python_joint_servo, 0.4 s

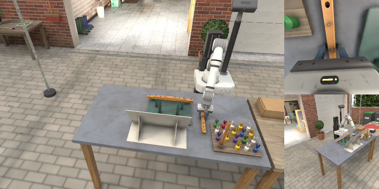R joints 14 35 109 0 36 -11, 554 -126 16, 0 0 -100, -6 -100 0, 42. Torso joints 422. Base. Camera 1702 -470 1126, -78 -9 -62, -11 99 -1
arm.servo_j([0.251, 0.619, 1.896, 0.001, 0.630, -0.190])
arm.gripper.move(0.042)
torso.move(0.422)
base.move(0.000, 0.000, 0.000)

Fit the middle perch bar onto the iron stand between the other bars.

arm.gripper.move(0.014)
